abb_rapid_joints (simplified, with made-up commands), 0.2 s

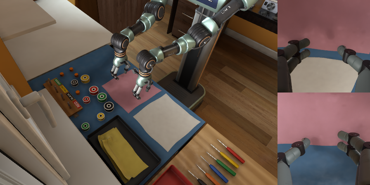R joints 43 -15 46 -11 -90 10, 614 -93 39, 0 0 -100, 100 0 0, 52, tips 0 -35 145, 12 34 147, -12 34 146. L joints 44 -14 46 -10 -91 10, 622 103 51, 0 0 -100, -100 0 0, 52, tips 0 35 145, 12 -34 147, -12 -34 147. Torso joints 705. Base. Camera 1109 530 837, -46 -44 -77, -73 68 5
T_ROB_R: MoveAbsJ [42.7,-14.9,45.9,-10.8,-89.5,10.1], v10, fine, tool0;
T_ROB_R: g_MoveTo 51.9;
T_ROB_R: Set_thumb [0.0,-34.9,145.3];
T_ROB_R: Set_index [11.5,34.0,146.6];
T_ROB_R: Set_middle [-11.5,34.3,146.3];
T_ROB_L: MoveAbsJ [44.1,-14.0,45.8,-10.3,-90.6,9.6], v10, fine, tool0;
T_ROB_L: g_MoveTo 51.9;
T_ROB_L: Set_thumb [0.0,35.1,145.2];
T_ROB_L: Set_index [11.5,-33.8,146.6];
T_ROB_L: Set_middle [-11.5,-34.1,146.5];
Set_torso [705.5];
Set_base [0.0,0.0,0.0];

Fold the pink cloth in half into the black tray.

T_ROB_R: MoveAbsJ [43.5,-14.6,42.6,-10.5,-87.0,11.1], v80, fine, tool0;
T_ROB_R: g_MoveTo 51.8;
T_ROB_R: Set_thumb [0.0,-35.0,145.2];
T_ROB_R: Set_middle [-11.5,34.4,146.3];
T_ROB_L: MoveAbsJ [44.2,-13.9,44.5,-10.2,-89.3,9.7], v40, fine, tool0;
T_ROB_L: Set_thumb [0.0,35.2,145.2];
T_ROB_L: Set_index [11.5,-34.5,146.5];
T_ROB_L: Set_middle [-11.5,-34.2,146.4];
Set_base [0.1,0.0,0.0];
